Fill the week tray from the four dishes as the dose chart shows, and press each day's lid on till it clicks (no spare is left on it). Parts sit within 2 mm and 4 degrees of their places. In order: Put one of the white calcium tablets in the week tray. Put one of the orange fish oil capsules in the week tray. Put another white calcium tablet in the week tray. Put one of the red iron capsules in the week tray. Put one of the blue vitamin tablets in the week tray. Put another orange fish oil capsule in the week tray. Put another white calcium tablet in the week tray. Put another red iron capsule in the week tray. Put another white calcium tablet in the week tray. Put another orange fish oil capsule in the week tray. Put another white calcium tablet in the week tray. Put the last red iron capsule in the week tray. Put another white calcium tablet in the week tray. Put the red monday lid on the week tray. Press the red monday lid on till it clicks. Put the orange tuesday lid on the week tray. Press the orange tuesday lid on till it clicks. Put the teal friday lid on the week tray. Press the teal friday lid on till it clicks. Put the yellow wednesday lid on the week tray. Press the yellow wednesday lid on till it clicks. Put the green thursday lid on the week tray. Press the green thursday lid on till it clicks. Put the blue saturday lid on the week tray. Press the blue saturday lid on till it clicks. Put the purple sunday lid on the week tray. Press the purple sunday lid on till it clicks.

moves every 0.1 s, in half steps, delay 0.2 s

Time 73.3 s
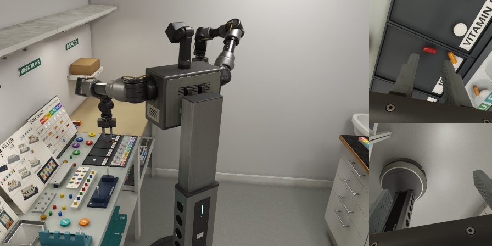C524 R533661815500600500581500558110e580573778 L388745733500600499599500512032e374645684

hold
hold
L500518500501498502500
L500534500
L502540499500498500500
L500530500
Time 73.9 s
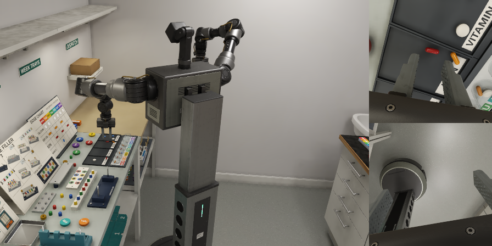C524 R533661815500600500581500558110e580573778 L388746733500600500599500512032e374645683

L500520500
L500510500
L500504500
hold
hold
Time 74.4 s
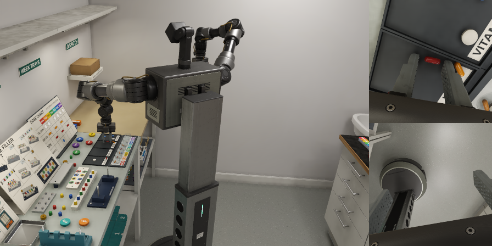C524 R533661815500600500581500558110e580573778 L388753733500600500599500513032e375650684

L500500500500500500485
hold
hold
hold
hold
hold
